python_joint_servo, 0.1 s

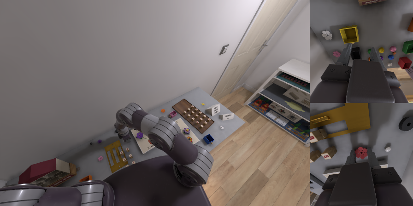R joints -38 60 27 68 0 25 -65, 409 82 16, -1 -1 -100, 98 20 -1, 37. L joints 82 31 44 79 1 26 -87, 119 582 113, 0 0 -100, -7 -100 0, 58. Torso joints 816. Base. Head -17 50. Camera 15 -19 868, 62 -19 -76, -30 -96 0
right.servo_j([-0.655, 1.054, 0.467, 1.190, 0.009, 0.441, -1.127])
right.gripper.move(0.037)
left.servo_j([1.426, 0.537, 0.760, 1.385, 0.010, 0.457, -1.510])
left.gripper.move(0.058)
torso.move(0.816)
base.move(0.000, 0.000, 0.000)
head.move(-0.300, 0.869)

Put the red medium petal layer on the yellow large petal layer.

right.servo_j([-0.656, 1.037, 0.468, 1.202, 0.008, 0.445, -1.122])
right.gripper.move(0.035)
head.move(-0.298, 0.869)
